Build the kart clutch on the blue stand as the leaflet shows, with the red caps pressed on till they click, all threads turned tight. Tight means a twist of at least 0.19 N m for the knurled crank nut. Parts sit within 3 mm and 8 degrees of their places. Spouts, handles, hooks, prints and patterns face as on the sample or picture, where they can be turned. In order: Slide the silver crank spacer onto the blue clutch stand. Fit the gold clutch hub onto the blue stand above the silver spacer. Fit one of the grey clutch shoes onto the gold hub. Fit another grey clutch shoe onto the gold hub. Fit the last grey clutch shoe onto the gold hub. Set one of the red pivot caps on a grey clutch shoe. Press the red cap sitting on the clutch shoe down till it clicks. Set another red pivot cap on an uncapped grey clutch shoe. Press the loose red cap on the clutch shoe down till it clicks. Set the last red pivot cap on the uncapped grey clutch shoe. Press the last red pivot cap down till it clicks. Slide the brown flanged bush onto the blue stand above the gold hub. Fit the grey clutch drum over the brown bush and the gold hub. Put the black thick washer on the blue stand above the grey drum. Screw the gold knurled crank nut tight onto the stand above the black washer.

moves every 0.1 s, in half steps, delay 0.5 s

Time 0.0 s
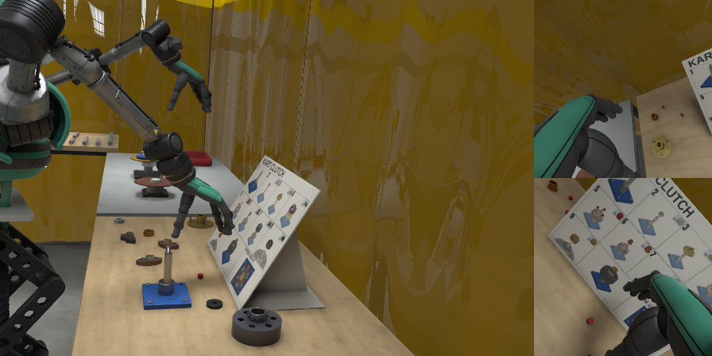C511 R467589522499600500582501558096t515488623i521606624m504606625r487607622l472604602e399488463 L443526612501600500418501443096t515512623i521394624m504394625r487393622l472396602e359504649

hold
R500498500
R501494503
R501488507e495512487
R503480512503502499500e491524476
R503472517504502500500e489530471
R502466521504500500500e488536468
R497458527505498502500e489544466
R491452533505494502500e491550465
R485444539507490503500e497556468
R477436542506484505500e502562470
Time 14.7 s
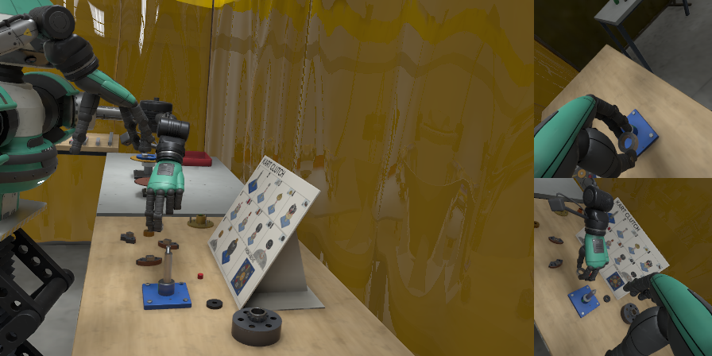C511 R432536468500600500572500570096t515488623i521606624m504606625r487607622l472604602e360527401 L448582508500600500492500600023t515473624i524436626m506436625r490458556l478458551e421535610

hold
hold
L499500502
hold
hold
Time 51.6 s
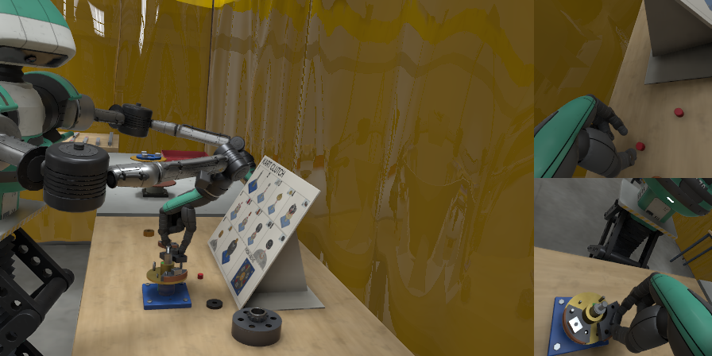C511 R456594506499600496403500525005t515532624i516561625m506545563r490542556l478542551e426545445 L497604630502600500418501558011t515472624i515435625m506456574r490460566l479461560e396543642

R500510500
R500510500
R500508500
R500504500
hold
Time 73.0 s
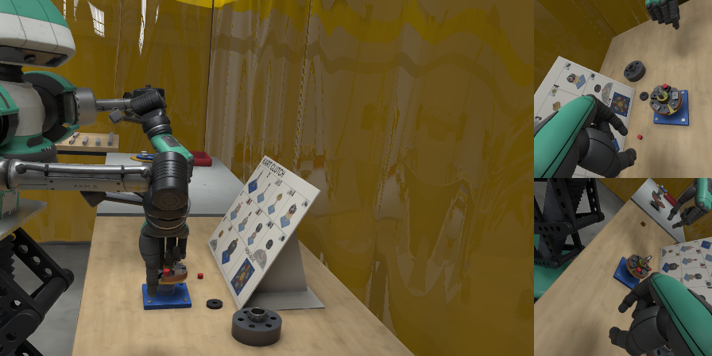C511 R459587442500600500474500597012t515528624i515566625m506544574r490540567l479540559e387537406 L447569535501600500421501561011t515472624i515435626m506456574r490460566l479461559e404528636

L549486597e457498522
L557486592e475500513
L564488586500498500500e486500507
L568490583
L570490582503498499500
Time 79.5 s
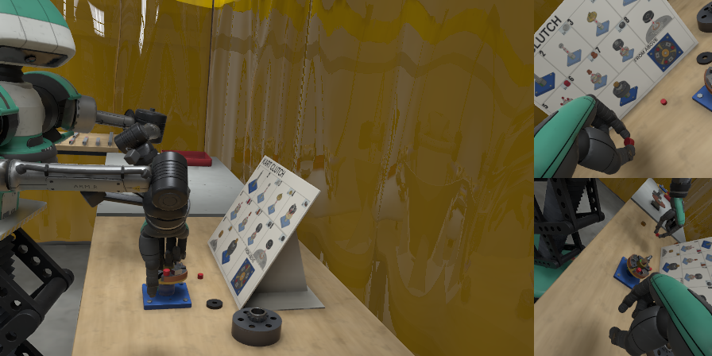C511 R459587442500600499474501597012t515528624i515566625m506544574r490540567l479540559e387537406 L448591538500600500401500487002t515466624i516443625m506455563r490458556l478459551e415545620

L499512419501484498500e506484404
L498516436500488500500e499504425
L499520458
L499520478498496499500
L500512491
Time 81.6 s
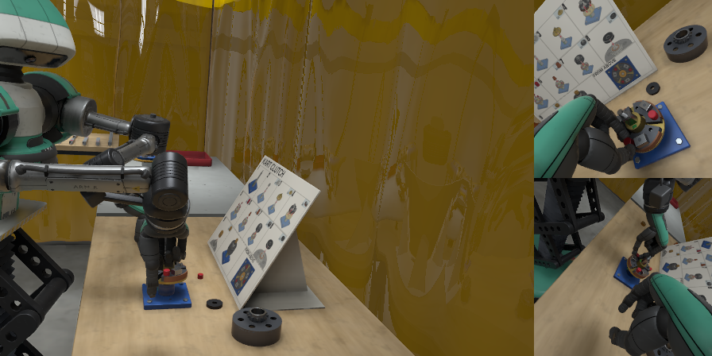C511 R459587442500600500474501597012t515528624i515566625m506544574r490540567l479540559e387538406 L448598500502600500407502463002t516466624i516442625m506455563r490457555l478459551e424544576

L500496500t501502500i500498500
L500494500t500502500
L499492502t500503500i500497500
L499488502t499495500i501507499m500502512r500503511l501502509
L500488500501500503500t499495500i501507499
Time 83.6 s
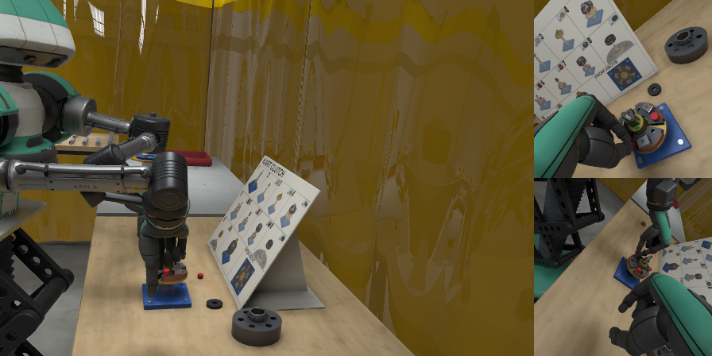C511 R459587442500600500474501597012t515528624i515566625m506544574r490540567l479540559e387538406 L448596500501600500407501463000t515460624i517449625m506457571r490460563l479461557e424543576

L498534499i496504498m500499500r500498500l499500500
L503502499501500503500t500492498i498507498l500500501
L502500501t501493498i500506498m500500502r499499502
Lt502488496i502511496
Lt502485495i502514495m500500499r500500499l500500499
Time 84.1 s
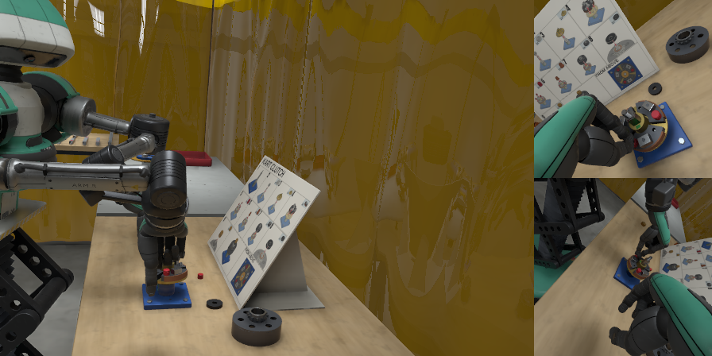C511 R458587443501600499474501597012t515528624i515566625m506544574r490540567l479540559e387538406 L447597500502600499407502463000t516459624i520450625m506457566r490460559l479459554e424544576

Lt502486495i502513495m500500497r500499497l500499498
Lt502490497i502509497
R503502503 L500504500502502501500t502495499i501503499m500500499r500500499l500500499
R508504517500504500500 L499500502t501497499i500501500m500500503r500500502l501500501
R516506533500508500500 L500494504t501500499i499497500m500500506r500502504l501503503
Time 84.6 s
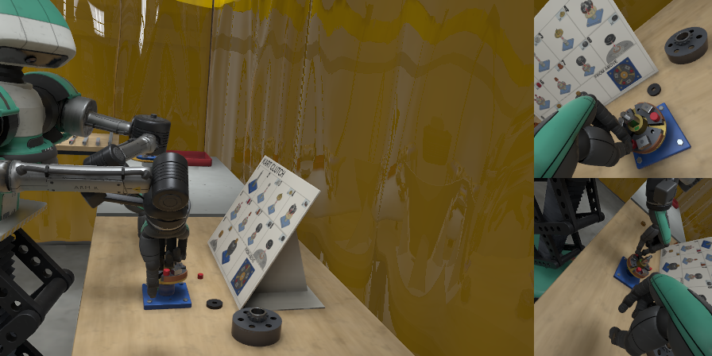C511 R459587442500600500474501597012t515528624i515566625m506544574r490540567l479540559e387538406 L448596500501600500407501463000t514459624i517450625m506456568r490458560l478459555e424544576

R525510551500516500500 L502488516t501502499i499495500m500500506r500502507l500501503
R533514568500522500500 L503486532499502502500t501501500i499496500m500500506
R541518584500526500500 L506488555501506503500t501505500i499491500r500500504l500500502
R544520592501528498500 L509492577502510501500t501510500i499485500e501488581
R541520598501530498500 L513498593500512500500t500515500i498479500l500500502e494486600
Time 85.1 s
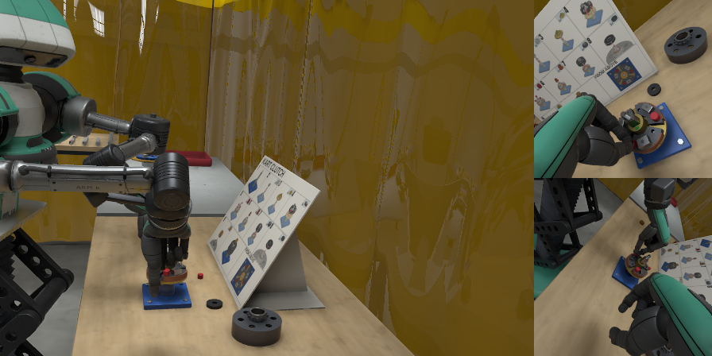C511 R460588446500600500477501597012t515528624i515566625m506544574r490540567l479540559e389538407 L448596500501600500407501464000t514460625i517449625m506456568r490458560l479460554e424544576

R534520599501530498500 L513502602500512500500i499487500l500500502e485490612
R526520602501530498500 L512504604500514500500e474492616
R518520602501530498500 L512504604500514500500e463490611
R508520604501530498500 L510506603502514501500l501500501e453492608
R499520605501530498500 L510508603501514503500e443490606
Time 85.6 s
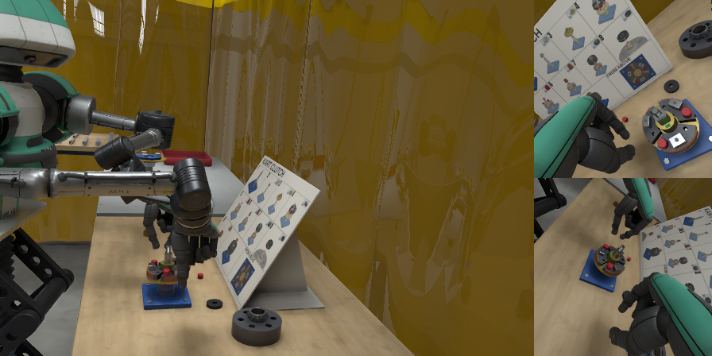C511 R471593468500600499501501600012t515528624i515566625m506544574r490540567l479540559e398542412 L450593516500600501405501470010t515471624i516435626m506456574r490460566l478461557e424541594

R491520603501530498500 L512510604499514502500
R484520603500530500500e532502527 L512508604500512500500
R479522600501530498500e534500533 L513508602500512500500
R479524591499528497500 L515508603500512500500
R482522575500524500500 L515508603500514500500
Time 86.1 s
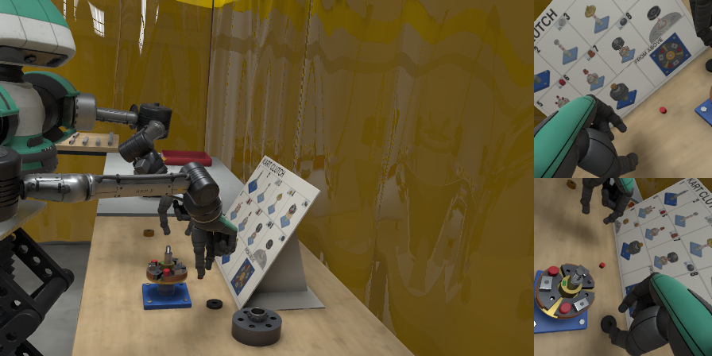C511 R474598496500600500528501596012t515528624i515566625m506544574r490540567l479540559e407544418 L453595545500600501401500483020t515478624i515429626m506456574r490460566l479461559e413539624

R484524559500518500500 L518510602502514501500
R491522540501512498500 L522510602502512501500
R495518522501508498500 L525508601500512500500
R499510508 L525508599500514500500
L530508599500514500500
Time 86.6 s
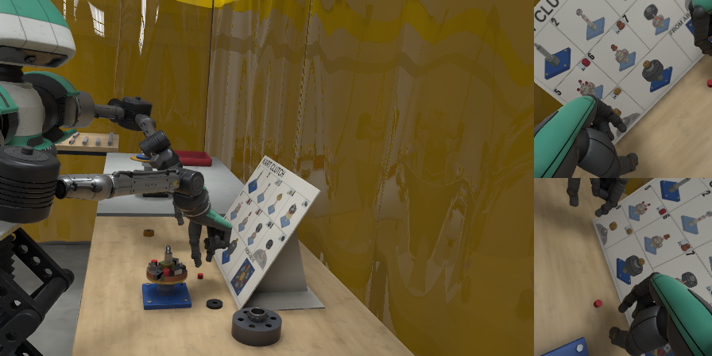C511 R469605521500600499552501586012t515528624i515566625m506544574r490540567l479540559e416546428 L457597573500600500400500495020t515478624i515429626m506456574r490460566l479461560e391538646

L534508599500514500500
L540508597500514500500e482492505
L547510591500514500500
L552508589501512498500
L554510586503512499500
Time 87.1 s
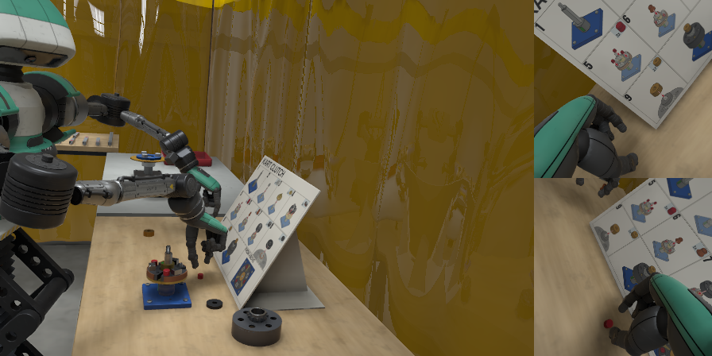C511 R468608527501600499557500582012t515528624i515566625m506544574r490540567l479540559e418549431 L463600600500600501400500508020t515478624i515429626m506456574r490460566l479461560e373537654

L553508577503512499500
L546506564500512500500
L535504553500510500500
L526502540
L517502525501502498500
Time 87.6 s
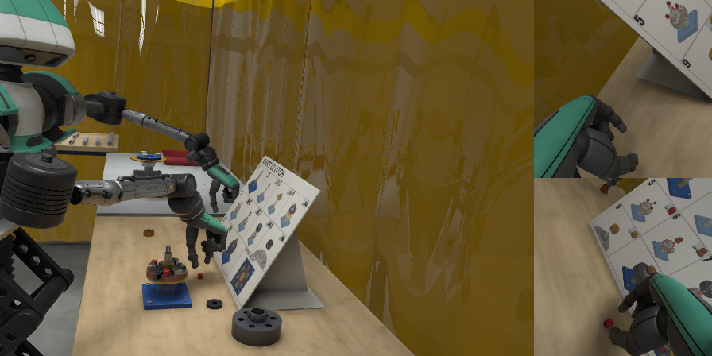C511 R468608527501600499557500582012t515528624i515566625m506544574r490540567l479540559e418549431 L476602626500600501402500520020t515478624i515429626m506456574r490460566l479461560e373536654

L508500512
hold
hold
R498510499
R498522499
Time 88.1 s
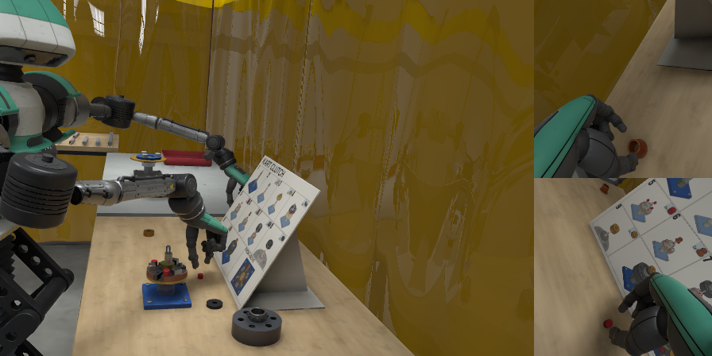C511 R468608527501600499557500582012t515528624i515566625m506544574r490540567l479540559e418549431 L485603639500600501404500526020t515478624i515429626m506456574r490460566l479461560e380538652

R500530500
R500528500502500501500
R500522500
R500516500t500503500i500498500
Rt500505500i500496500
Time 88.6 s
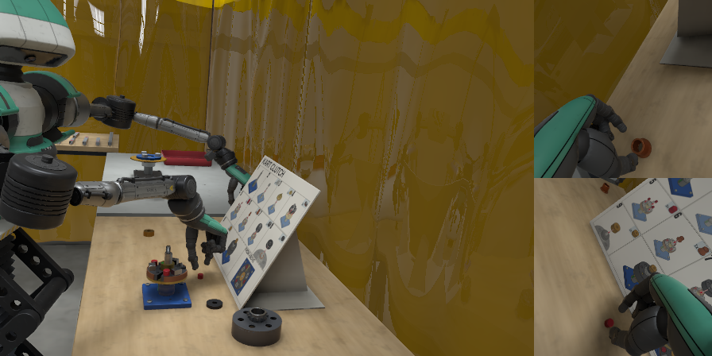C511 R468611527501600499557500582012t515528624i515566625m506544574r490540567l479540559e418550431 L485603639501600501404500526020t515478624i515429626m506456574r490460566l479461560e380538652

R498504499t500505500i500495500
Rt500505500i500495500
Rt500505500i500495500
Rt500506500i501494500
Rt500507500i501494500
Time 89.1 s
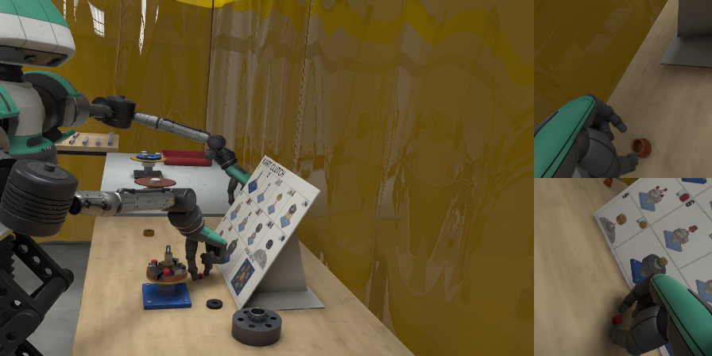C511 R468616527500600500557500582010t515529625i515565625m506544574r490540567l479540559e417552432 L485603639501600501404500526020t515478624i515429626m506456574r490460566l479461560e380538652

Rt500506499i500497500
Rt500507497i500495498m500500499r500500499
R502504501t501511496i501491496m500500497r500500497l500500498
R501492498t501513496i502489496
R498476495500498500500m500500497r500500497l501500497
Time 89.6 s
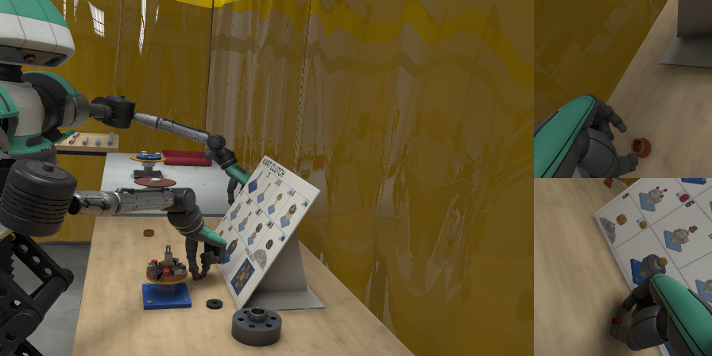C511 R468615526500600500557500582003t515533626i516558626m506544574r490540567l479540559e417552432 L485603639501600501404500526020t515478624i515429626m506456574r490460566l479461560e380538652

R496456489500490500500m500500497r500500497
R492444479500480500500t502511497m500500497r500500497l501501498
R486440458500470500500m500500497r500500497l500500498
R482444443500466500500
R479452436499466502500m500500497r500500497l500500498
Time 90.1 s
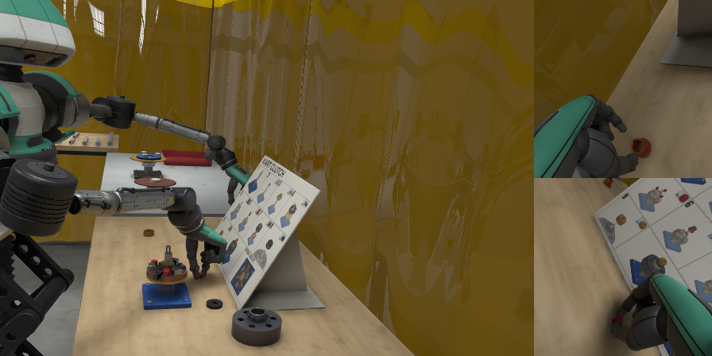C511 R468614526500600500557500582001t515535625i516558626m506544571r490540564l479540557e417551431 L486604639500600501404500526020t515478624i515429626m506456574r490460566l479461560e380538652

R478462433499466502500e463478459
R480474438500470500500m500500497r500501497l500501498e468482468
R484484449500476500500
R490496465499484502500m500501497l500501499
R492508479499490502500
